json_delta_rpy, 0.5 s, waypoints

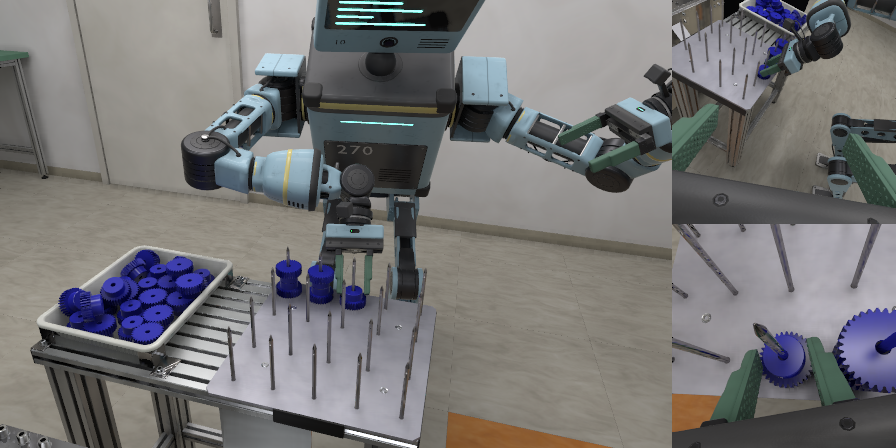R 565 -26 36, 66 4 -75, 4 -100 -2, 41. L 491 356 308, 6 -87 -50, -99 -12 8, 110. Base. Camera 1338 -5 555, -89 -7 -44, -9 100 3

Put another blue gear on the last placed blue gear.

{"right": {"position": {"x": -9.9, "y": -0.3, "z": 25.8}, "rotation": {"roll": 0.0, "pitch": 0.0, "yaw": -0.1}}, "left": {"position": {"x": 0.0, "y": -0.3, "z": -0.1}}, "base": {"forward": -0.2, "left": 0.5, "turn_left": 0.0}}
